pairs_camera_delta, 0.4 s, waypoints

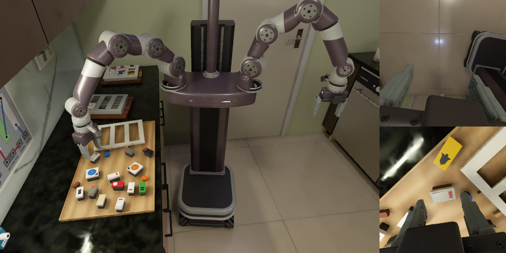R -415 105 1028, 2 79 61, 39 -57 72, 59. L 624 -62 1103, 2 79 61, -100 -3 6, 94. Base. Camera 770, -2 -79 -61

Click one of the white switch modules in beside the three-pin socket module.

R: position x=+2 y=+19 z=+15 rotation rx=+0.0 ry=-0.4 rz=-0.3 | L: position x=+0 y=+0 z=+0 | base forward=+0 left=+0 turn_left=+0.0
